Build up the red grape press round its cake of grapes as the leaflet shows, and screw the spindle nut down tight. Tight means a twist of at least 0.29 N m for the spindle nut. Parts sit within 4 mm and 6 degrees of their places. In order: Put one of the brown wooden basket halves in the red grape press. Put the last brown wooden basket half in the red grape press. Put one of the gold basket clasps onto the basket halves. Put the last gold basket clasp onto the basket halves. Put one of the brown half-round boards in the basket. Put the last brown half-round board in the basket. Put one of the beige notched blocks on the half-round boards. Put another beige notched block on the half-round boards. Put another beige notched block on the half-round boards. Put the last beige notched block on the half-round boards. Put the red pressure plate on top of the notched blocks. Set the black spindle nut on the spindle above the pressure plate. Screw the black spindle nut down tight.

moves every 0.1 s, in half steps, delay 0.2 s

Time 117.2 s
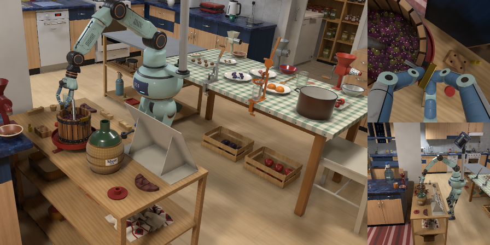C526 R360701687482593468424507564008t500484646i507507643m494508643e413585756

hold
hold
hold
R500500500
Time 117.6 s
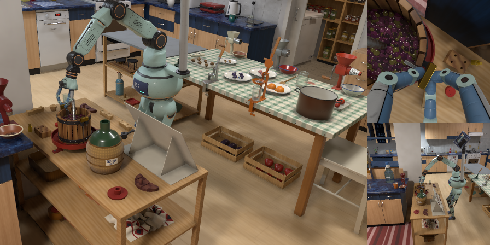C526 R360702687482593467424508564008t500484646i507508643m494508643e413585756

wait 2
R500500500500502500500
R500500500500504500500
R500500500500506500500
R500500500500508502500
hold
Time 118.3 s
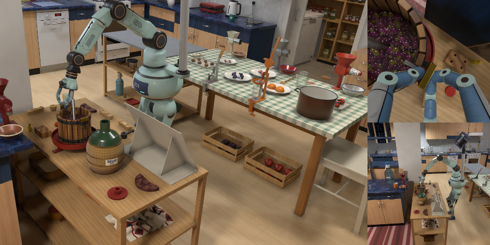C526 R360702687481593468425507566008t500484646i507508643m494508643e413585756

R500500500
hold
hold
R500498500t500507497i497496498m502496498
R498496502t500502500i499499500m501499500
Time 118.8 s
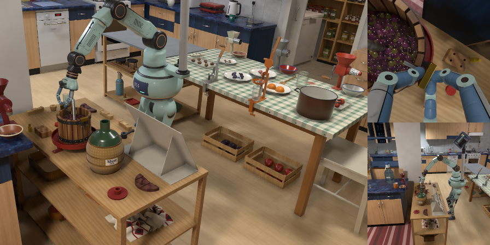C526 R360702687479593468427507568008t500484646i507508643m494508643e414585756

R498494502t500498500i501501500m499501500
R498494500t500497499i503502500m497502500
R498496500t500494499i507503500m493503500
R500496502t500493500i509503502m490503502
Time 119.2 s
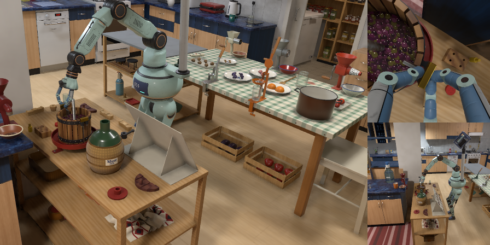C526 R360701687479593468427507568011t500482647i508509644m493508643e414584756

R500494502t500496500i509502502m490502503
R500490500t500499501i507501502
R500486500m496501502
R500482500i503501501m497501501
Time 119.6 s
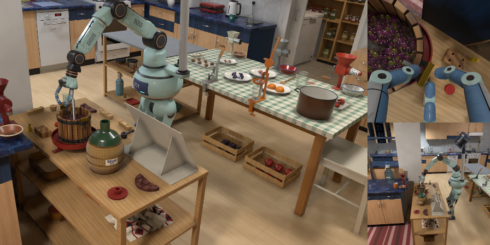C526 R360700688479593468427507568026t500476646i516511645m484511645e414584757

R500480500
R500482500
R500490500
hold
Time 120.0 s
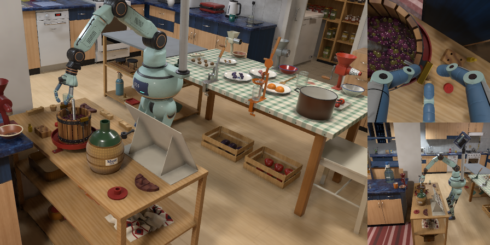C526 R360696688479592468427507568031t500476647i520512646m480512646e415581758

hold
R501490506502500498500t500503499i498499499m502498499
R501482516t500506498i494496498m506496498
R500486539502500498500t500502499i498499499m502499499
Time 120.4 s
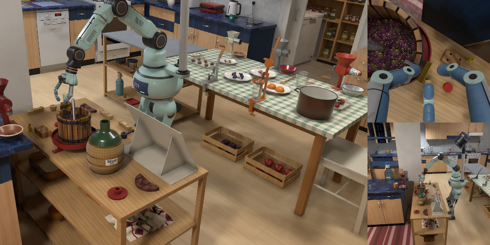C526 R360695688479593468427507568032t500476647i520512646m479512646e415581758

R502496564507500497500t500505498i494497498m506497498
R500502584509498496500t500500501i500500501m500500501
R501506598509498494500t500504499i496497499m504497499
R502512604510498492500t500497502i503502502m497502502
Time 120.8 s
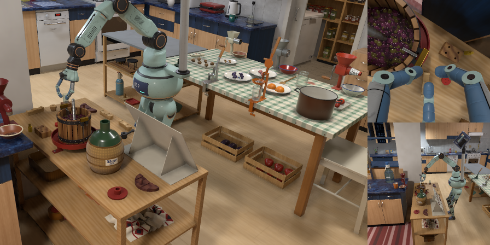C526 R360692696481594471427506568023t500481645i517510645m483510645e416576762

R502518604512498492500
R502524604514498493500t500496501
R503528600511498494500
R503536600511498494500i501500500
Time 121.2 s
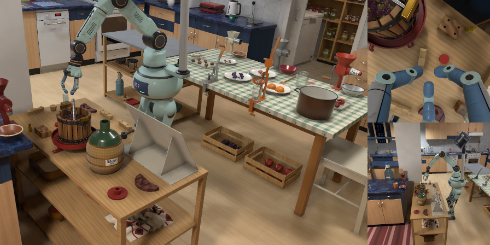C526 R360695719486596477426505567023t500480646i517510646m483510646e414571771

R501542598512498492500
R502548594512498492500
R502554592511498494500
R501556588511498494500
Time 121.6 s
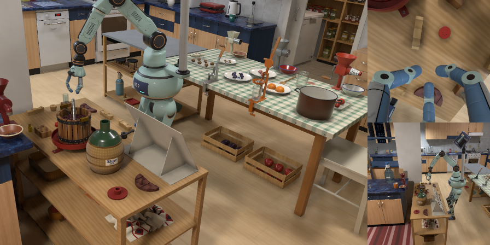C526 R361704744492599486425503566027t500479646i518511646m482511647e407571779

R503562588512498492500
R501564586511498494500
R502566582511498494500
R503564570509498496500
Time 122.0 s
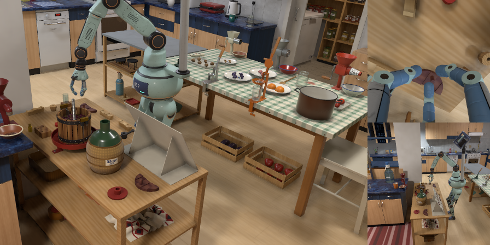C526 R361715761496600493424502565027t500479646i518511646m482511647e401576782

R502560553507500497500
R500546531504500499500
R500534512
R502518502502500500500
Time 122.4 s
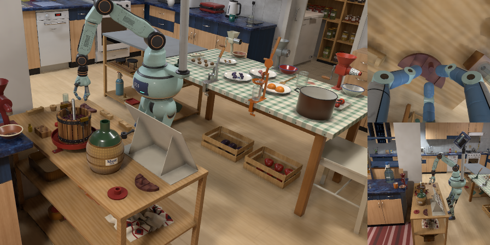C526 R361729776500600499424501564027t500478646i518511646m482511647e391586786

hold
hold
R497512505
R494524509498498500500t500505500i496498500m504497500
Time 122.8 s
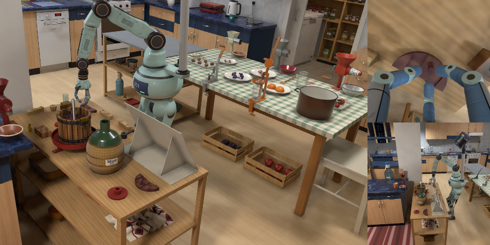C526 R361734778500600501423500564027t500478646i518511646m482511647e389589786

R495530507
R497528504t500505500i496498500m504497500
R500516500t500505500i496498500m505497500
Rt500505500i496498500m505498500
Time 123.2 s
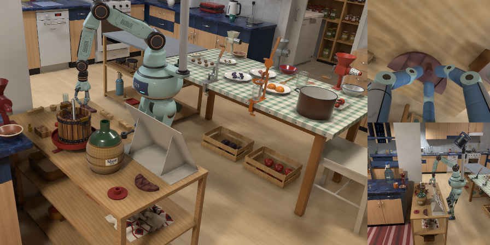C526 R360738779501600500423501564021t500482646i516509647m484509647e387593787

R500500500t500505500i496497500m505497500
Rt500499500i500499500m505497500
Rt500503499i496498498m504498498
Rt500508496i490494494m509495494
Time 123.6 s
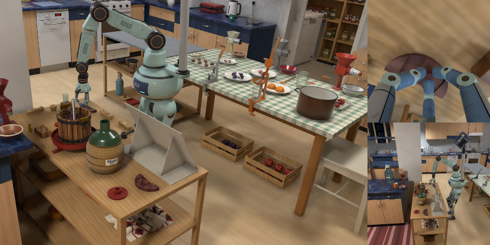C526 R360740779500600500423501564011t500487647i513507647m489506647e386595787

Rt500511495i487493493m511494492
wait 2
R501482496500496500500m511494493
R502464490500488500500i488492493m512493493
R509452475500472498500t500510495
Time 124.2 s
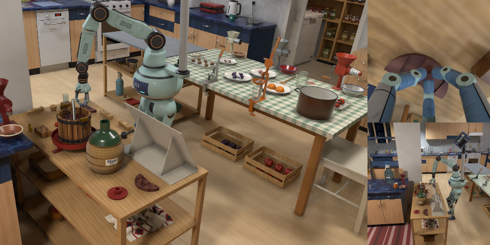C526 R360740779500600500423501564009t500488646i512507646m490506646e386595787

R514446460501456496500i487492492m513493492
R516440448501444496500t500512494i485491491m514492491
R518434442499436496500t500512493m515491490
R518432442499434494500
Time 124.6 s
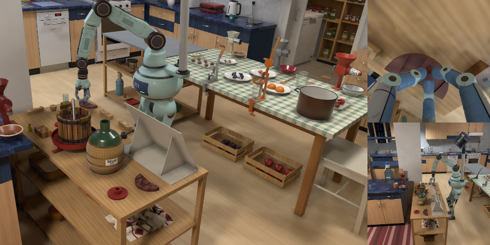C526 R362731774501600500412501547009t500488646i512507646m490506646e391587785

R518434442499436494500
R516432440499434494500i485490491
R518432440499434494500
R518436440499434494500
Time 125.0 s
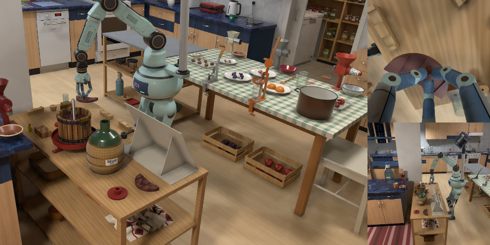C526 R366716762505600501400505499008t500488646i511507646m490505646e401577780

R518440438499434494500
R519446434499434494500
R519450434497436493500
R521454433497436493500
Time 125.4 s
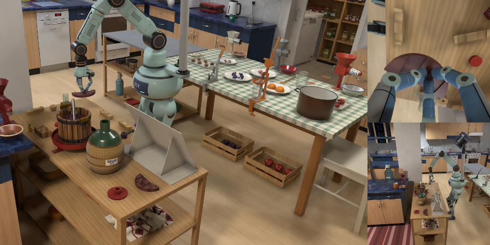C526 R371702748508600503414508450008t500488646i511507646m490505646e410571776

R522456431497436493500
R522462429498436491500
R523466427496434491500
R523472425495434493500
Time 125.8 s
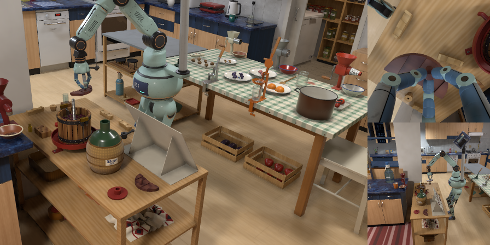C526 R376691733510599506449510415008t500488646i511507646m490505646e416569772

R523476423495436493500
R524482421496434491500
R524484419494434491500
R525490417494436491500
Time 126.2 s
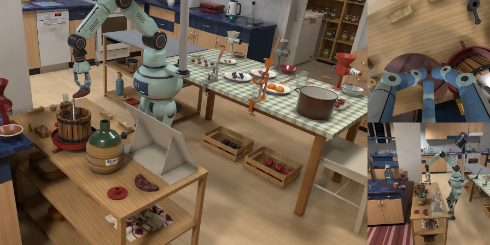C526 R381684717512599509497509400008t500488646i511507646m490505646e420571764

R525494415494436491500
R527498416494436491500
R525502417494440491500
R509512424495452493500
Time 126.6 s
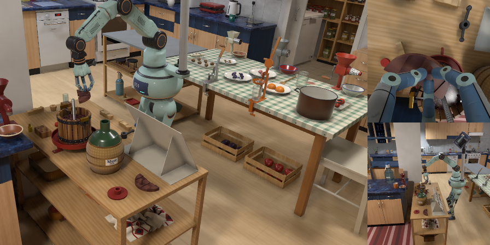C526 R387682699514598511546504411008t500488646i511507646m490505646e421579755

R494524436497466495500
R485526454496482497500
R483522472
R488512489i485490490m515492491
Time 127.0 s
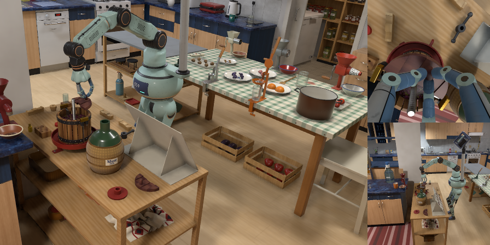C526 R389684682515598514576498435008t500488646i511507646m490505646e421594744

hold
hold
hold
hold
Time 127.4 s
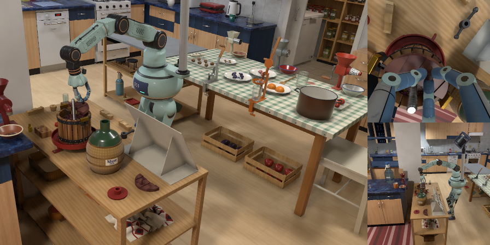C526 R387687679516598514577496436008t500488646i511507646m490505646e420601742

R498502498500500502500
R497506493
R497508493499498504500
R497508495
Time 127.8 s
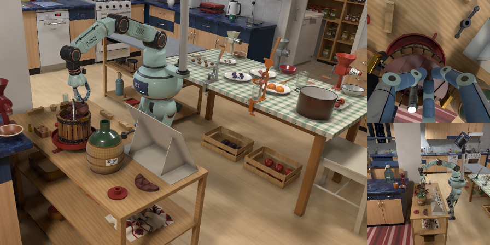C526 R387688678515598513577497436008t500488646i511507646m490505646e420601742

R498508498
R498512500
R500512500
R500510500
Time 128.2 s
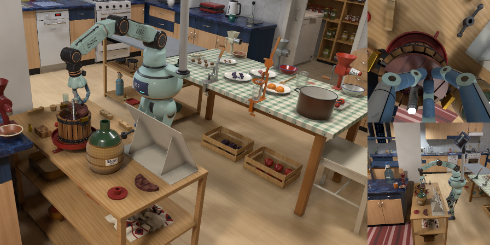C526 R386690677513598513578498437008t500488646i511507646m490505646e420603741

R500508500498500502500
R500510500497500504500
R502508500495500505500
R502510500493500507500
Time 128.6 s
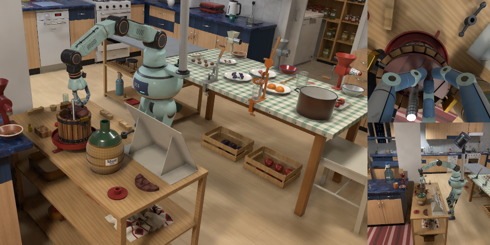C526 R386692677512598512578498437008t500488646i511507646m490505646e420603741

R502508502492500509500
R503508505492500509500
R505508505493500507500
R505510503493500507500
